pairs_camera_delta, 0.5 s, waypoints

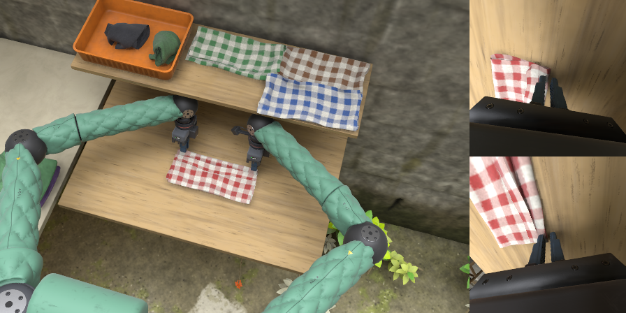R 70 31 1877, -6 63 77, 27 -73 62, 11. L -177 -34 1908, -7 64 77, 34 -71 62, 11. Base. Camera 1705, 1 -46 -89

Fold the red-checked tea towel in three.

R: position x=-14 y=+18 z=-16 rotation rx=+6.2 ry=+1.6 rz=-0.8 | L: position x=-1 y=+21 z=-17 rotation rx=+6.8 ry=-0.2 rz=-4.4 | base forward=+0 left=+0 turn_left=+0.0
